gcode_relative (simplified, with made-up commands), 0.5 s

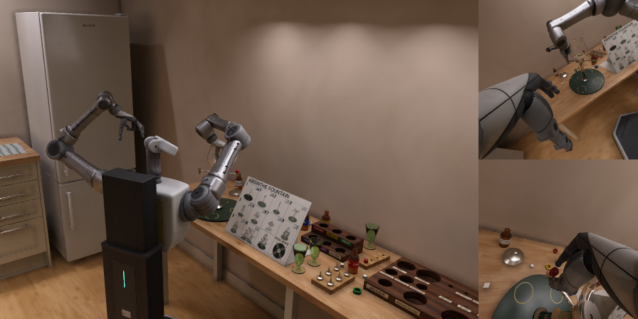R 664 -33 1055, 3 -3 -100, 57 -82 4, 15, tips 15 29 134, 16 72 136, 7 47 75, -11 44 70. L 343 353 1223, -9 -15 -98, -85 53 0, 99, tips 9 6 133, 26 -109 135, 7 -109 135, -11 -44 72. Base. Camera -1350 -1042 1782, 87 39 -30, 42 -91 3

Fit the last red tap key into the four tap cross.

T1 G91 G1 X0.4 Y-1.2 Z26.9 A0.0 B0.0 C0.0 S13.9
T1 M100 (middle) 0.1 1.0 0.9
T2 G91 G1 X0.0 Y0.0 Z0.0 A0.0 B0.0 C0.0 S99.5
